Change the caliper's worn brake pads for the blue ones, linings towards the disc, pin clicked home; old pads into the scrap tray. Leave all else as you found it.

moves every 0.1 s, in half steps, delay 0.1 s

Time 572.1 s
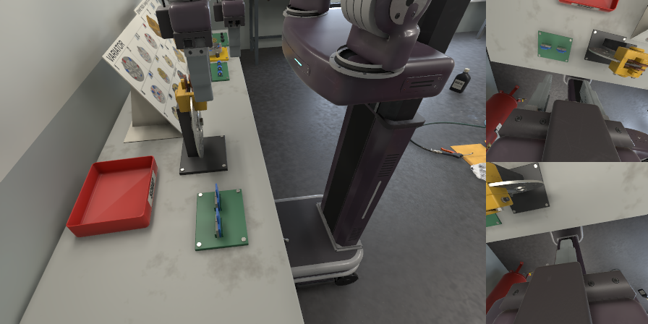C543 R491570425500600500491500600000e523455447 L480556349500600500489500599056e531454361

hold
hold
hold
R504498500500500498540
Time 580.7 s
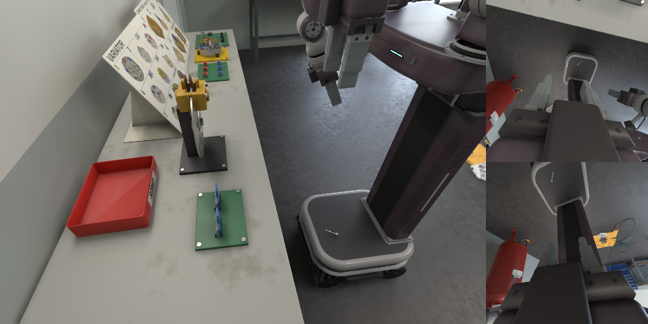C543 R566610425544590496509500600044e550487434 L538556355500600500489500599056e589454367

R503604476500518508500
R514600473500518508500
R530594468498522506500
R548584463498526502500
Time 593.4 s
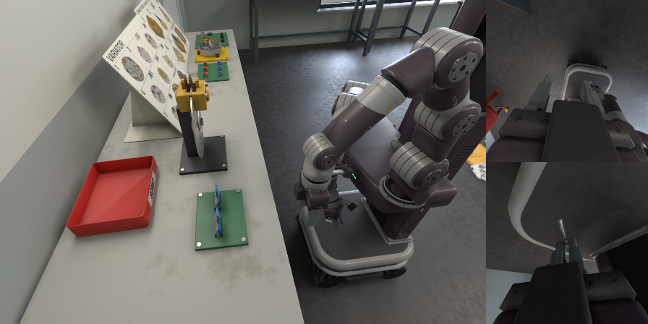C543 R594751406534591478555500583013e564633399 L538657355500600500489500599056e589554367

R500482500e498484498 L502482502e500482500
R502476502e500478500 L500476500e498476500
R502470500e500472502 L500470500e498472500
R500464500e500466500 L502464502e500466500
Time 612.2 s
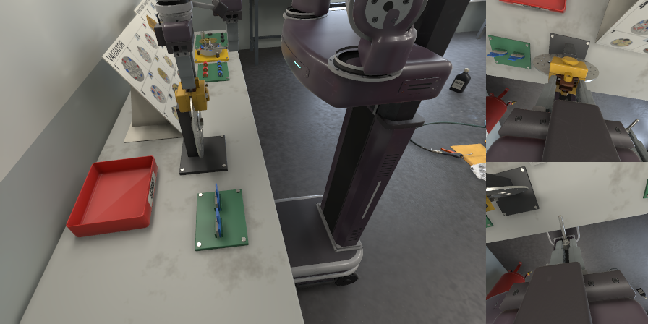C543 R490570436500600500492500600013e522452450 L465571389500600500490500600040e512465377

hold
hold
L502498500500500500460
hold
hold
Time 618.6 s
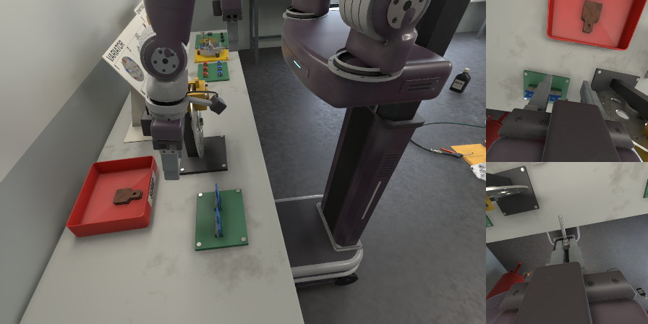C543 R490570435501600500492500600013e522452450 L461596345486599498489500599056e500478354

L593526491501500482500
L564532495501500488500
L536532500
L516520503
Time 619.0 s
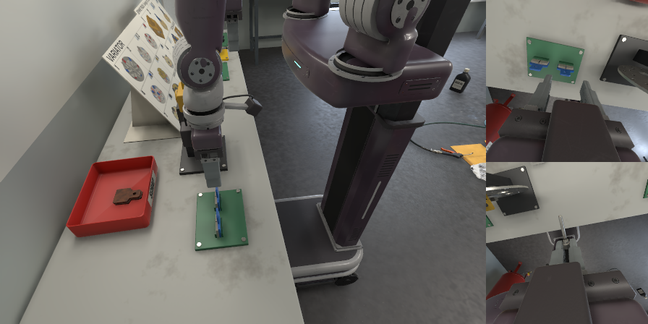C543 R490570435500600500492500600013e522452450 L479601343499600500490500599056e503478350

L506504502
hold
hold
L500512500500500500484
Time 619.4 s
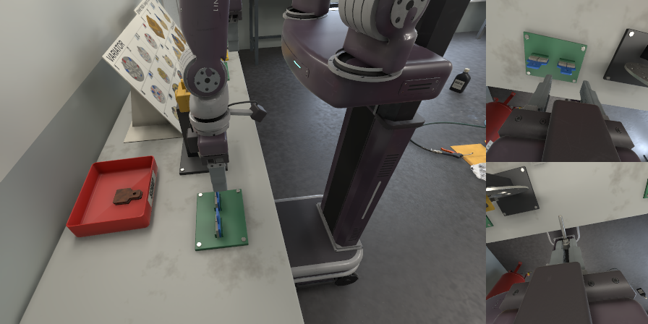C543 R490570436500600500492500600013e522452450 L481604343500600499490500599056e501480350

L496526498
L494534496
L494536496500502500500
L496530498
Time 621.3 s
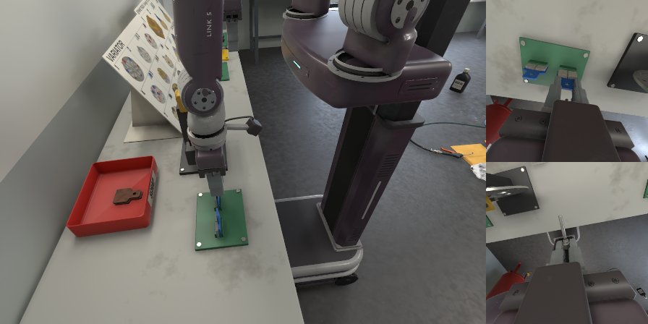C543 R490570435501600500492500600013e522452450 L479607342500600500491500600023e500481349

L491400514
L487396519
L487394521
L487394521
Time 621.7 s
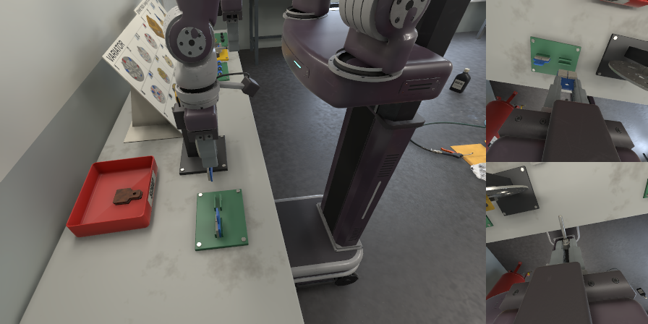C543 R490570435501600500492500600013e522452450 L477586345500600499491501600023e513467356

L485394523
L487396527
L484402541
L483414557
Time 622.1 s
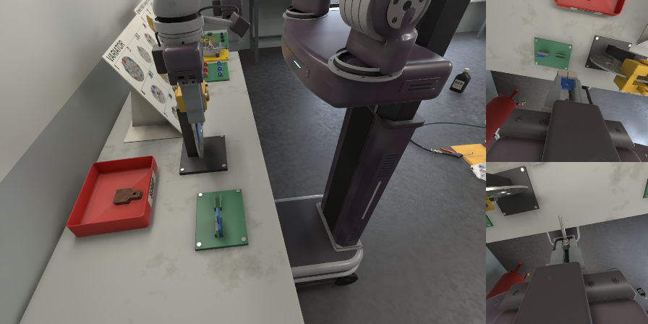C543 R490570435501600500492500600013e522452450 L474563350500600499490501600023e525458362

L486436579
L485458595
L486480605
L488494608
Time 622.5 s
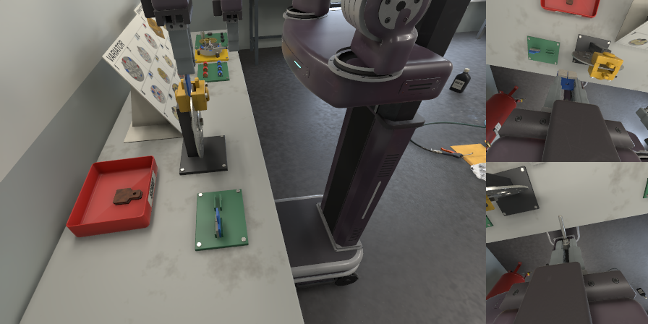C543 R490570436500600500492500600013e522452450 L471552365500600499490501600023e528456366

L491504600
L493510588
L497524556
L499530522
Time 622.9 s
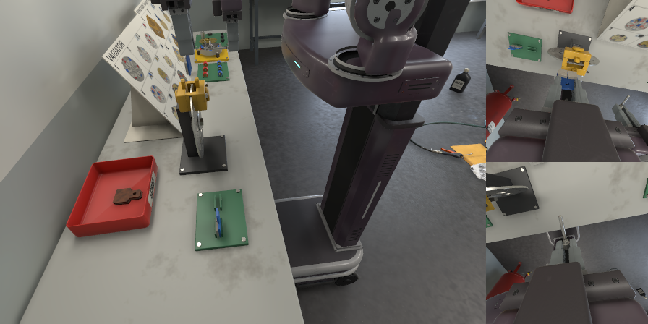C543 R490570436500600500492500600013e522452450 L468553388500600499491501600023e523458375

L502522504
hold
L502498500500500502500
hold
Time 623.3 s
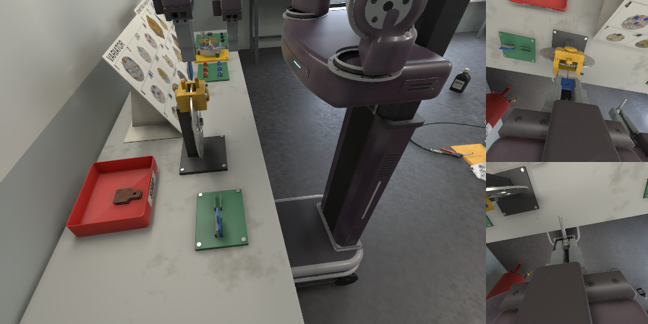C543 R490570436500600500492500600013e522452450 L468557389500600500491500600023e522459375

hold
L502504500
L504508500
L504510500
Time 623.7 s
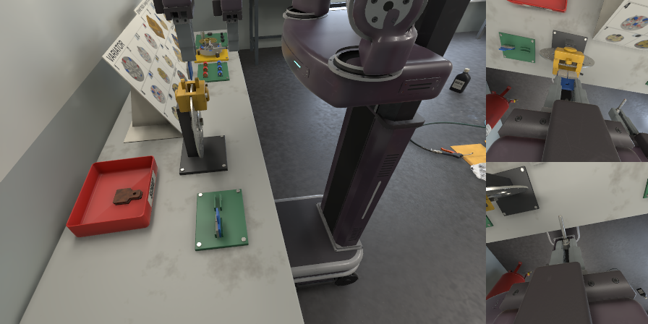C543 R490570436500600500492500600013e522452450 L467557389500600500491500600023e521459375

L504510500
L502510500
L502510500
L502508500
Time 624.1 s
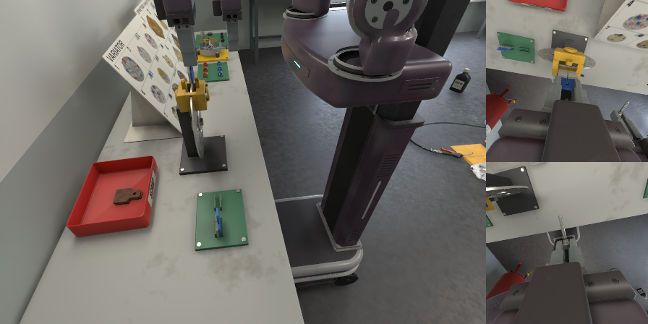C543 R490570436500600500492500600013e522452450 L468560389500600500491500600023e520460375

L502508500
L502508500
L502508500
L504506500
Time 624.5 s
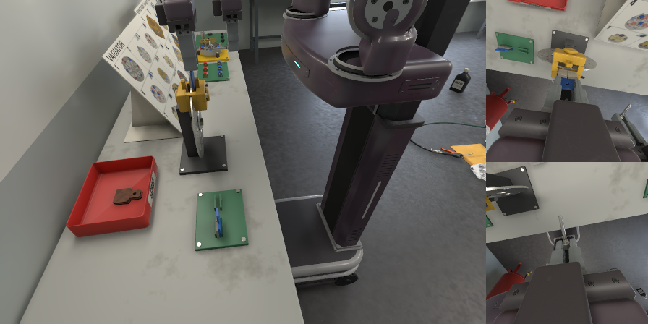C543 R490570436500600500492500600013e522452450 L468562389500600500491500600023e519460376

hold
L504500500
L506500500
L506500500
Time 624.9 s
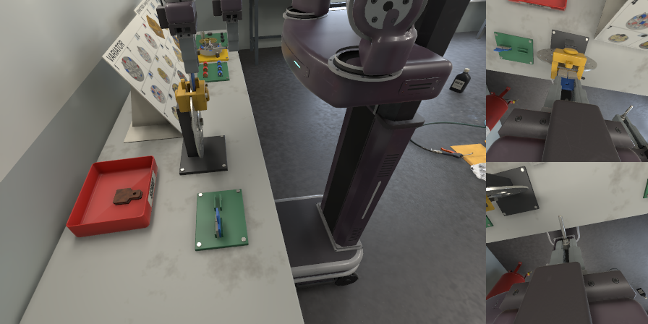C543 R490570436500600500492500600013e522452450 L468563389500600500491500600023e519461376

L504502500
L504504500
L504508500
L504510500
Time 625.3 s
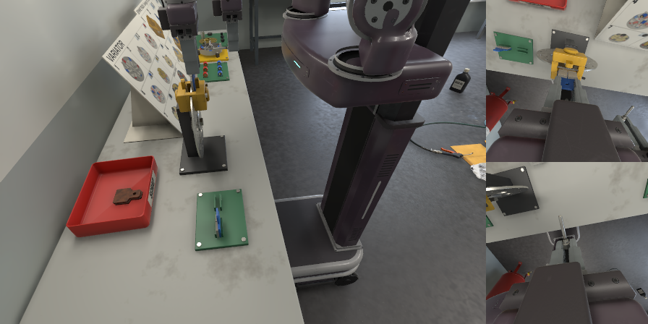C543 R490570436500600500492500600013e522452450 L468564389499600500491500600023e519461376

L504510500
L502510500
L502510500
L502508500
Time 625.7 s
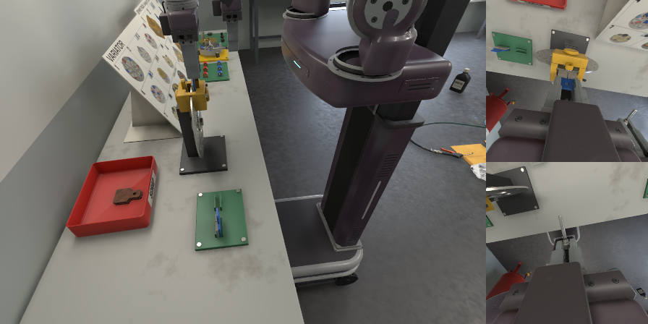C543 R490570436500600500492500600013e522452450 L468567389500600500491500600023e517462376

L502508500
L502508500
L502510500
L502510500
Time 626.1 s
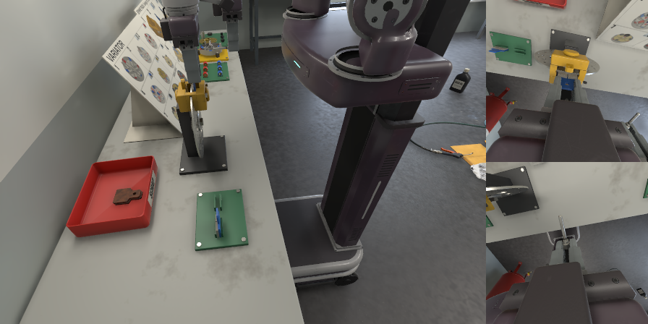C543 R490570436500600500492500600013e522452450 L468569389500600500491500600023e516463377

L502508500
L502504500
hold
hold
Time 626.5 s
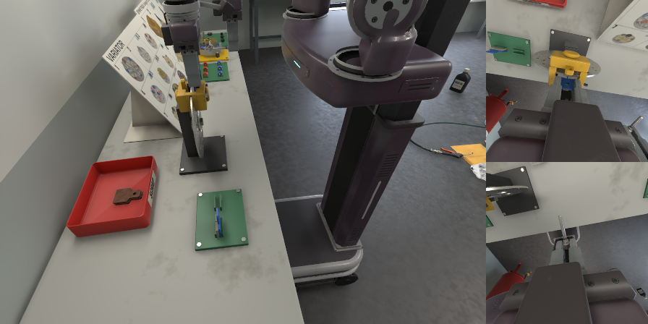C543 R490570436500600500492500600013e522452450 L468571389500600500491500600023e515464377

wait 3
L504498498
hold
hold
L502498500500500500527
hold
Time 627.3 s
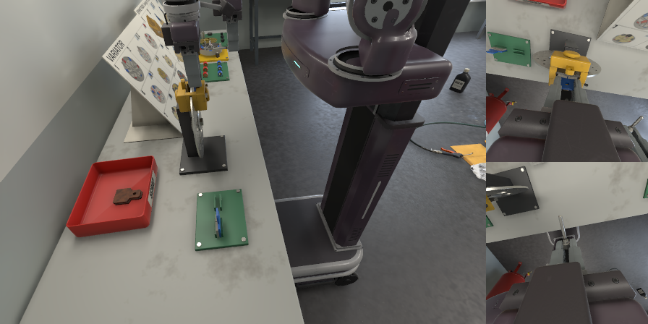C543 R490570436501600500492500600013e522452450 L468571389499600500491500600026e515464377

hold
hold
hold
L502486500
L502466500
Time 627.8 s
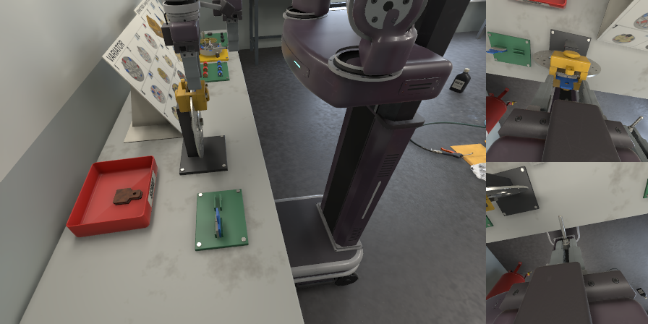C543 R490570436500600500492500600013e522452450 L468571389500600500491500600050e515463377

L507452482
L510450458
L512464431
L513486409
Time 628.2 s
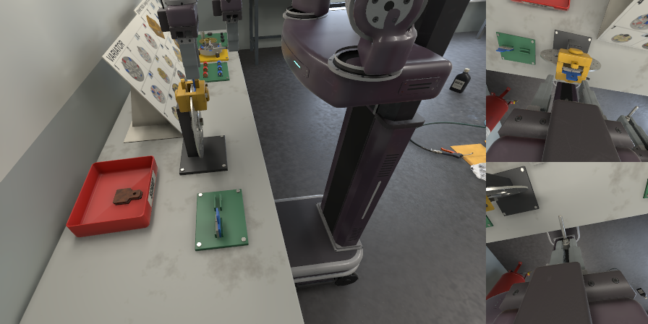C543 R490570436501600500492500600013e522452450 L469561383499600500491500600050e522459372

L515502399
L516506397
L515512399498498498500
L517522401
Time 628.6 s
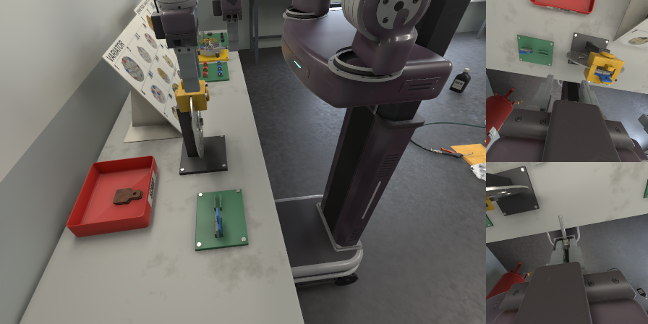C543 R490570436500600500492500600013e522452450 L472562362499600501490499600050e524458364

L519538407
L518554417
L518570429
L519582441498500502500
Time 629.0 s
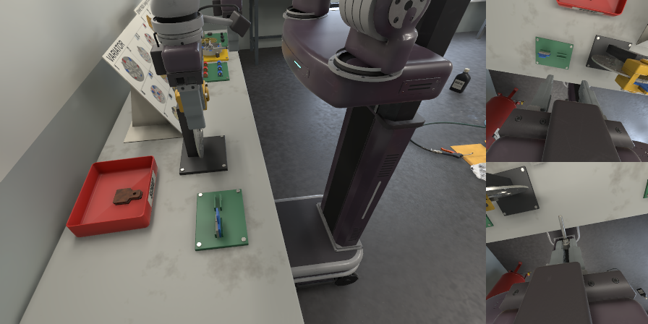C543 R490570436500600500492500600013e522452450 L476571343500600501490499599050e518463355

L519588449
L519590453
L518586457
L516580459
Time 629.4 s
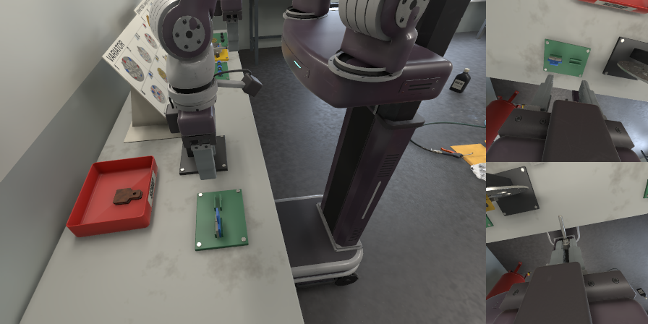C543 R490570435500600500492500600013e522452450 L479591332500600501490499599050e509474344

Re500500500 L514564469e466546460
L511546477
L507526486
L504510496
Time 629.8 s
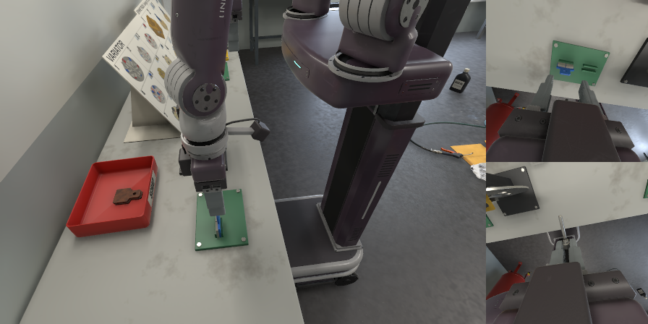C543 R490570435500600500492500600013e522452450 L482603325500600501490499599050e504481338

hold
hold
hold
hold
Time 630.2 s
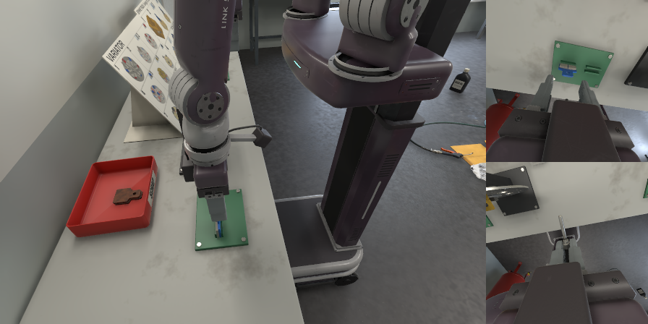C543 R490570435500600500492500600013e522452450 L482604325500600500490500599050e504482337

L500520500500500500490
L498540500
L498544500500502500500
L498538502
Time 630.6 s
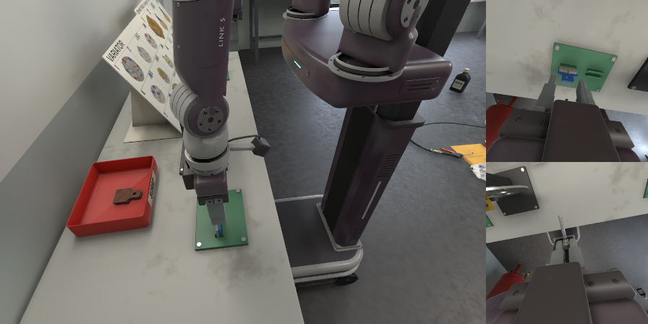C543 R490570435500600500492500600013e522452450 L481610325500600500490500599040e501486336

L500520502
L502504502
hold
hold
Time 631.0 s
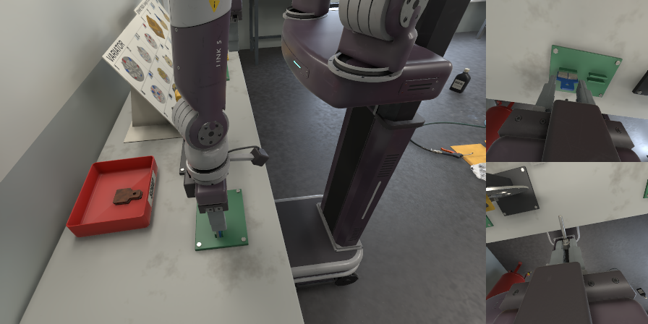C543 R490570435500600500492500600013e522452450 L481614325500600500491500600040e499490335

hold
hold
hold
hold
hold
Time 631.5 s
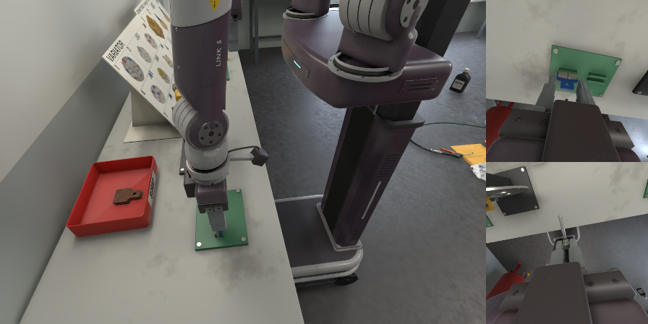C543 R490570435500600500492500600013e522452450 L481614325500600500491500600040e499490335

L500498502500500500460
hold
hold
hold
hold
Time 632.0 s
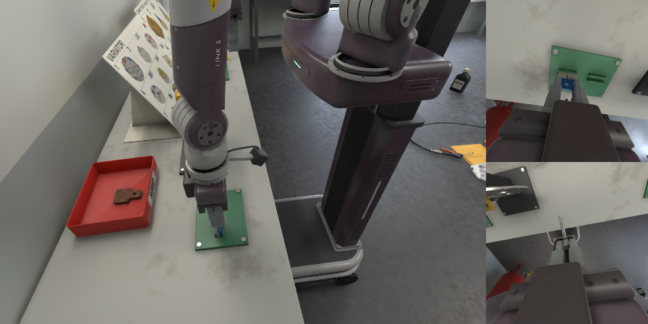C543 R490570435500600500492500600013e522452450 L481614325500600500491500600023e499490335

hold
L502476500
L502452502500502500500
L499428510500516500500
L497414518500534500500
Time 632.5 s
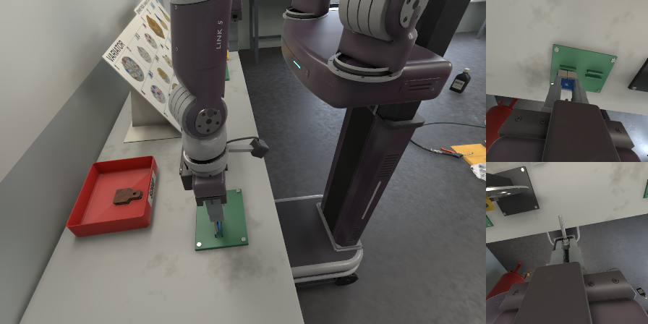C543 R490570435501600500492500600013e522452450 L480605325499600500496500600023e503483338

L492410532500558500500
L488412541500578500500
L487414547500588498500
L485414547502590498500
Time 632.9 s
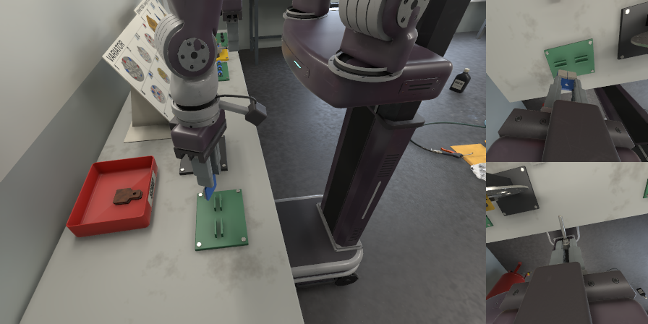C543 R490570435501600500492500600013e522452450 L478586333499600499547501588023e511469348

L486414545502590498500
L488414545502590500500
L487416547502592500500
L487418549502592500500
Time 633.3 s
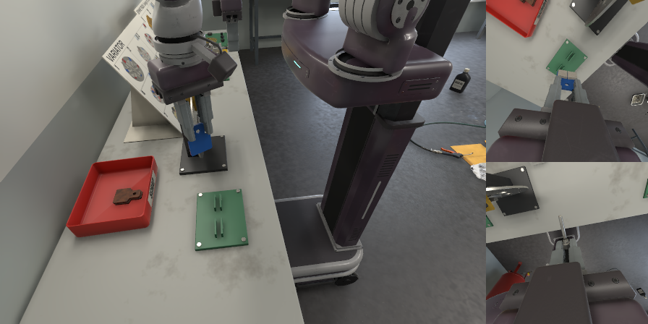C543 R490570435501600500492500600013e522452450 L475568343500600500592501540023e521460357

L485426553500590500500
L483438557500590500500
L483450565502590498500
L482462573502590498500
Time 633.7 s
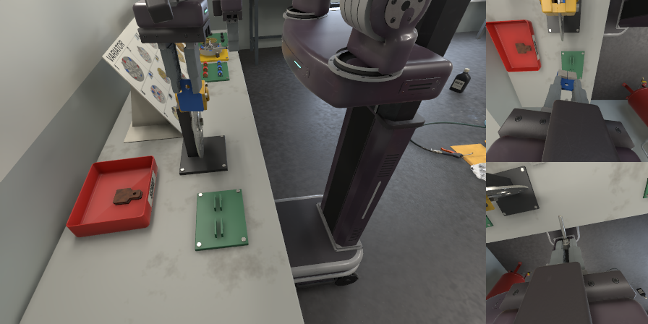C543 R490570436500600500492500600013e522452450 L471554355500600499596500474023e526456363

L480476579502590500500
L479486585502590500500
L481492589502590500500
L479498591502590500500
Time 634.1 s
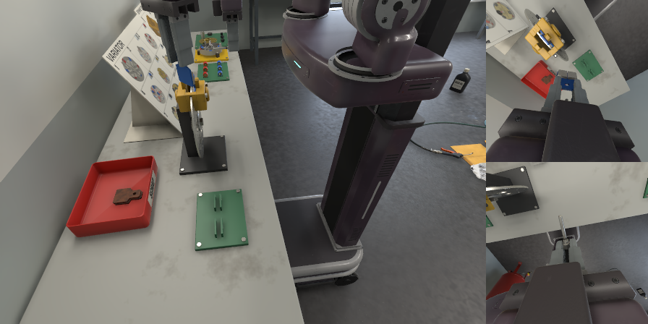C543 R490570436500600500492500600013e522452450 L466551373500600499559499419023e524456369

L481506585502584500500
L484512575502574500500
L491522548504546500500
L497530520502520500500
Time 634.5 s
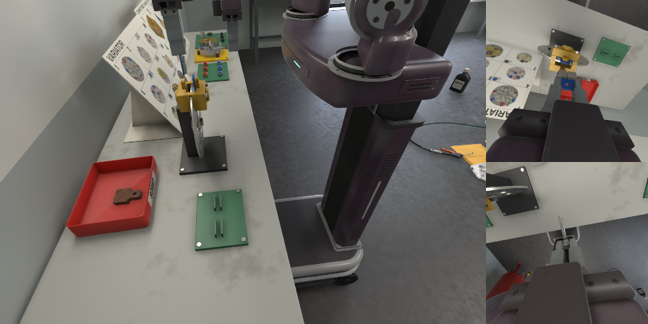C543 R490570436500600500492500600013e522452450 L463554388500600499512499401023e519459375

L500520504
hold
hold
hold
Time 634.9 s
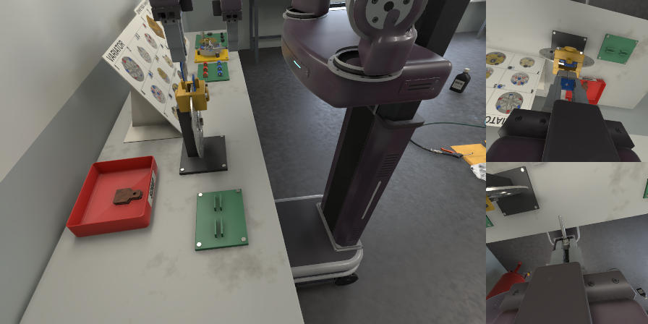C543 R490570436500600500492500600013e522452450 L462557389500600500510500400023e518460375

hold
hold
L504502500
L506504500
L506506500
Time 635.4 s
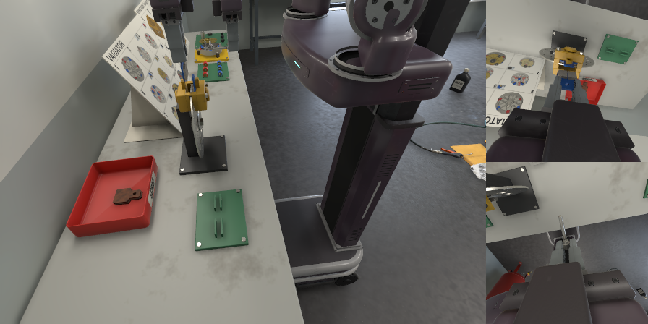C543 R490570436500600500492500600013e522452450 L463557389500600499510499400023e518460376

L504508500
L502510500
L502508500
L502508500
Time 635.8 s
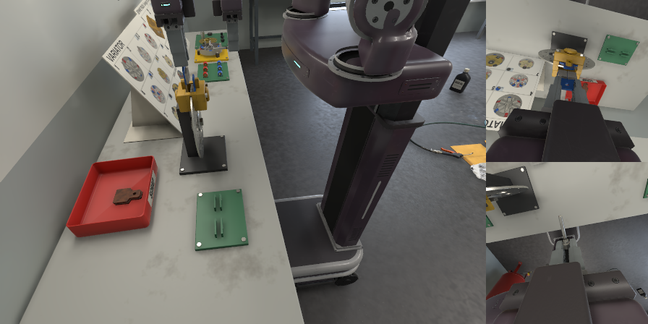C543 R490570436500600500492500600013e522452450 L463559389500600499510499400023e517461376

L502508500
L502510500
L502510500
L502508500
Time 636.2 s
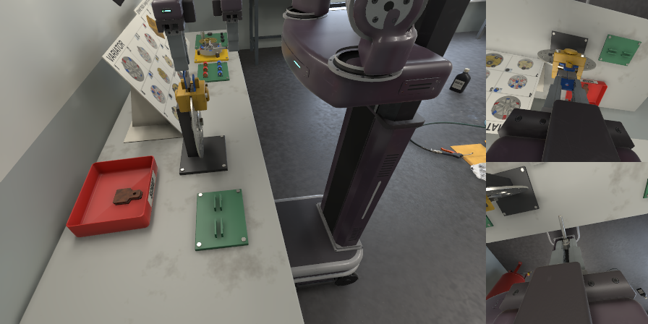C543 R490570436500600500492500600013e522452450 L463562389500600499510499400023e515462376

L504508500
L502504498
L500502498
L500500500
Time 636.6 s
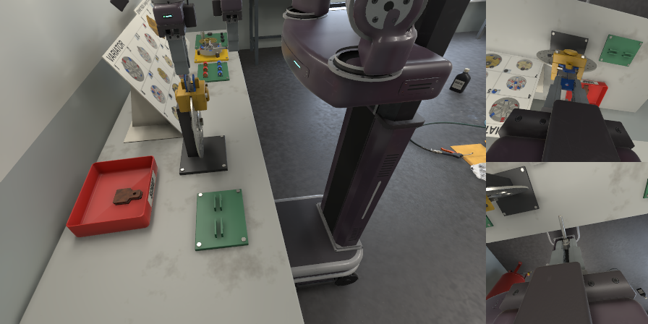C543 R490570436500600500492500600013e522452450 L462564389500600499510499400023e514463376

L500498500
L500500500
L500502500
L500506500
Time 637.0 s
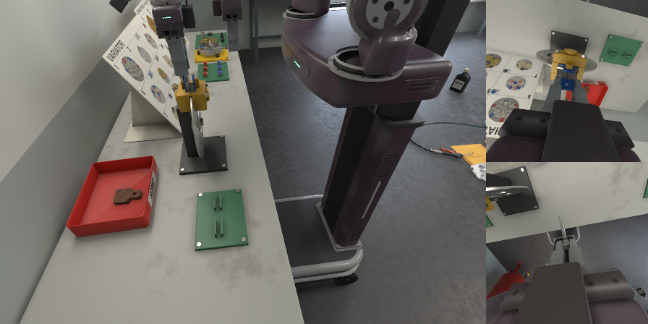C543 R490570436500600500492500600013e522452450 L462564389500600499510499400023e514463376

L500508500
L502510500
L502510500
L502510500
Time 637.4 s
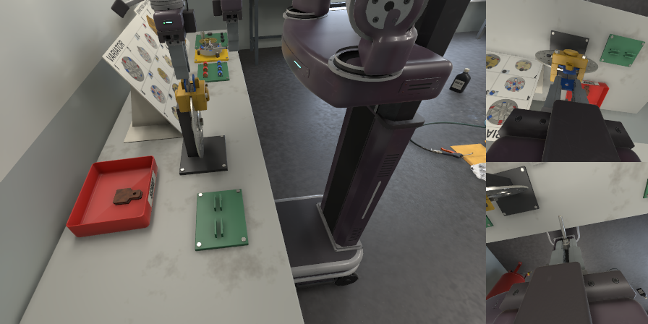C543 R490570436500600500492500600013e522452450 L462567389500600500510500400023e513464377

L502508500
L502508500
L502510500
L502510500
